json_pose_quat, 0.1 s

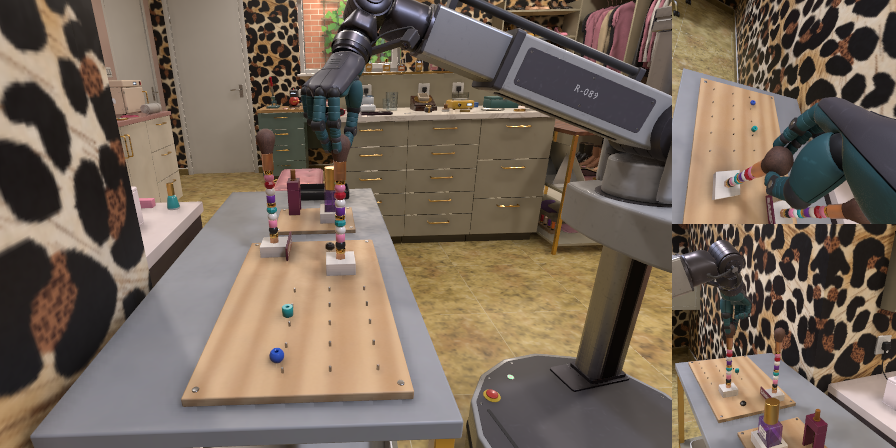R 669 -5 221, 0 0 -100, 73 68 0, 27, tips 15 25 122, 24 67 123, 6 67 123, -8 31 78, -18 32 70. Base. Camera 808 599 316, -20 -91 -35, -98 22 -2
{"arm": {"position": [0.669, -0.005, 0.221], "rotation": [0.000, 0.397, 0.918, -0.001], "gripper": 0.027, "thumb": [0.015, 0.025, 0.122], "index": [0.024, 0.067, 0.123], "middle": [0.006, 0.067, 0.123], "ring": [-0.008, 0.031, 0.078], "little": [-0.018, 0.032, 0.070]}, "base": [0.000, 0.000, 0.000]}

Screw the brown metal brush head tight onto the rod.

{"arm": {"rotation": [0.001, 0.401, 0.916, -0.001], "gripper": 0.009, "thumb": [0.019, 0.059, 0.107], "index": [0.022, 0.051, 0.118], "middle": [0.005, 0.051, 0.116], "ring": [-0.008, 0.030, 0.074], "little": [-0.016, 0.031, 0.066]}}
